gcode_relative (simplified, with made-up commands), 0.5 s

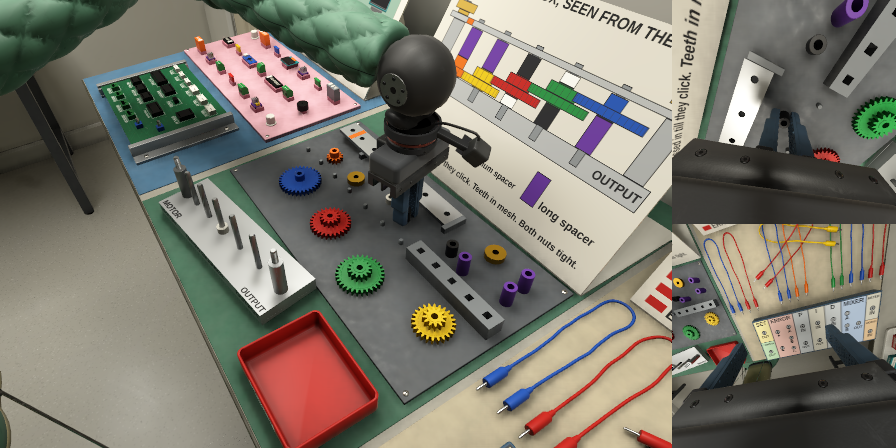R 659 -479 282, 0 0 -100, 0 -100 0, 110. L 744 -43 16, 0 0 -100, -97 -25 0, 14. Camera 421 -437 485, 34 63 -70, 86 -51 -4

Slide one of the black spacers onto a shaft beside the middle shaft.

T1 G91 G1 X0.2 Y0.0 Z-0.1
T2 G91 G1 X-4.1 Y1.5 Z22.0 A0.0 B0.0 C0.0 S0.0
